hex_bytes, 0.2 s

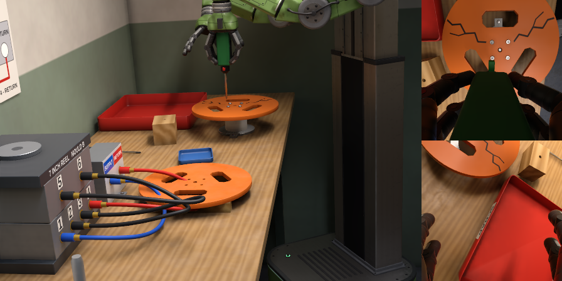R -47 404 2324, -13 82 -55, -89 -34 -30, 126, tips 18 -74 147, 18 74 147, -18 74 147, -18 -74 147. L 17 372 2038, -1 100 1, 98 1 -22, 35, tips 19 25 146, 18 -26 146, -18 -25 146, -18 24 146. Base. Camera 617, -2 30 95, 100 7 0

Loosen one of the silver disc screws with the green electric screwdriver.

80080080080080080000080080080080080080080080080080080080080181C8557E07F27E7D71800800800800800800800800800800800800800800800
